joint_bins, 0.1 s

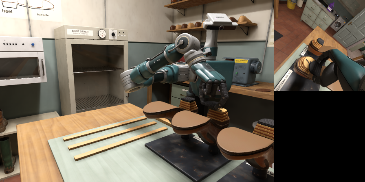R joints 81 56 -51 111 85 -85 16, 515 -157 1032, 1 1 -100, 81 59 1, 41, tips 15 18 124, 24 74 125, 6 74 125, -10 42 60, -22 40 54. Torso joints 580. Base. Camera 1098 -396 1208, -97 -3 -23, -3 100 1

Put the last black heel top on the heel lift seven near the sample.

129 126 126 129 127 128 131 66 128 130 127 128 127 128 128 126 127 128 128 127 128 128 127 127 128 128 128
